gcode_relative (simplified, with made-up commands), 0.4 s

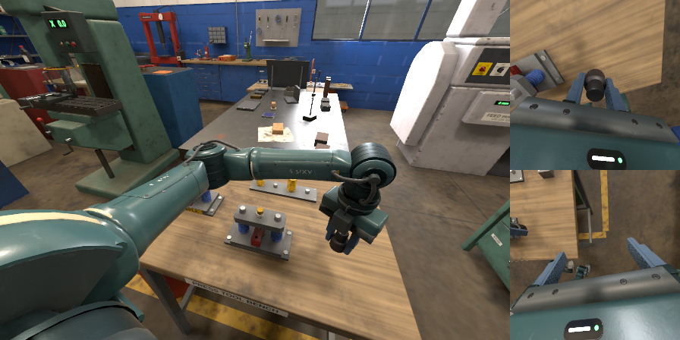R 418 -280 242, 40 17 -90, 38 -92 0, 110. L 431 12 105, 1 0 -100, -34 -94 0, 36. Base. Camera 106 44 490, 71 41 -57, 50 -86 0

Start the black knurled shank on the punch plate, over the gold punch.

T2 G91 G1 X-7.6 Y85.7 Z34.0 A0.3 B0.1 C0.2 S25.7
